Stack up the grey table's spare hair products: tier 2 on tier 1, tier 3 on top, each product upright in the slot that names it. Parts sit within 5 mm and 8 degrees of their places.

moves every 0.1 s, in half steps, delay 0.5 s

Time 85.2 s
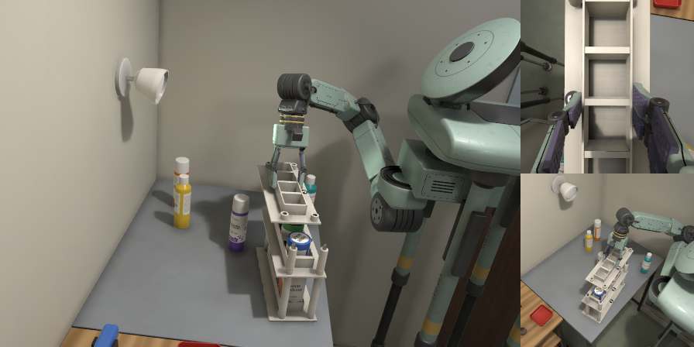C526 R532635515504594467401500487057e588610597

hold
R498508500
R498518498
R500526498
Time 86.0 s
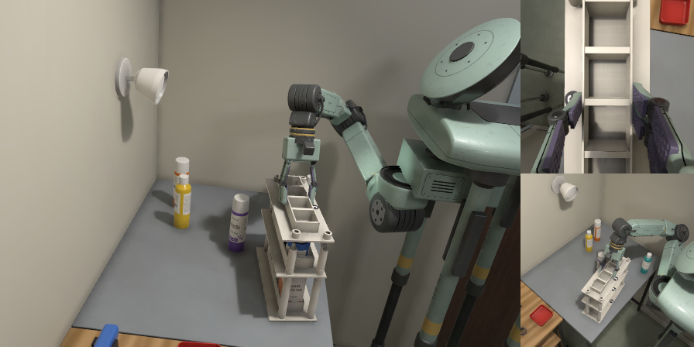C526 R537639502505594466401500486057e578613595

hold
hold
R500500500500500500511
hold
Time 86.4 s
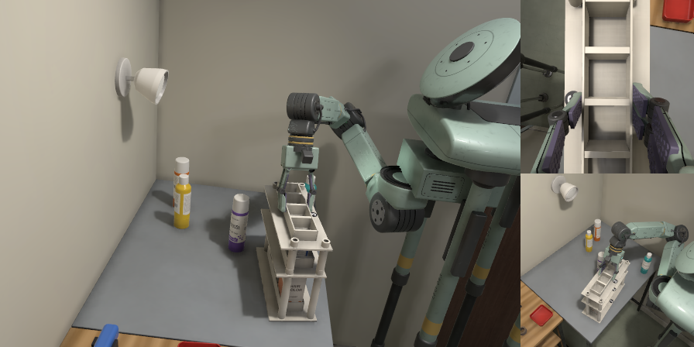C526 R537643502505594466401500486057e578615596

hold
hold
hold
hold
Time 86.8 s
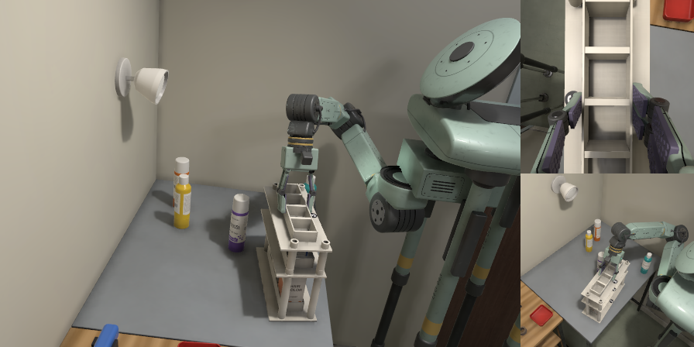C526 R537644502505594466401500486058e578615596

R500486506
R499462516
R498440532500502500505
R503430548
R510440565500506500500
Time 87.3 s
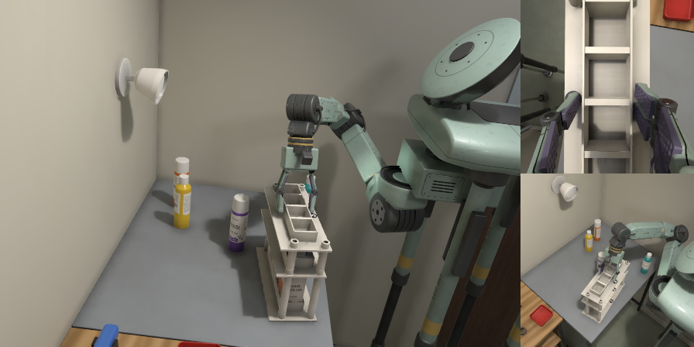C526 R537644502505594466401500486068e578615596

R517458581498516500500e567512522
R524482594496526500500e592528530
R532502600494532498500e604546533
R535518604494536500500e612560529
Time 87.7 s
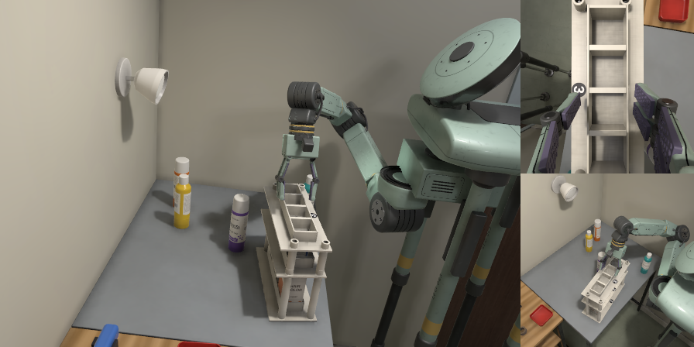C526 R537635507505594466401500487070e580614596

R537526605494538500500e619560520
R538532601494536500500e634544502
R540538601494536500500e635542490
R540540597496536502500e632538478
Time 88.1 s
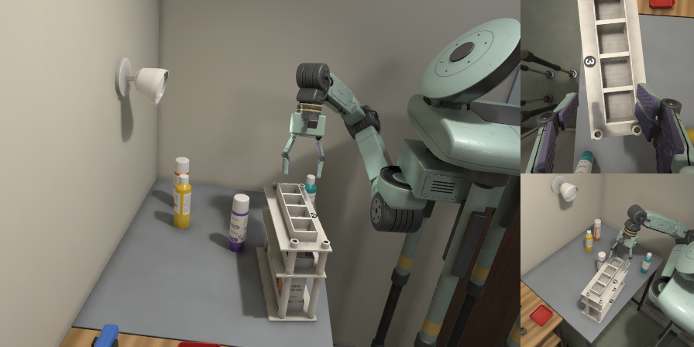C526 R542628527499593463400500503073e598619602

R540542597496536502500e626534468
R540540599496538502500e608544467
R538538601496536504500e561582482
R536536602496536504500
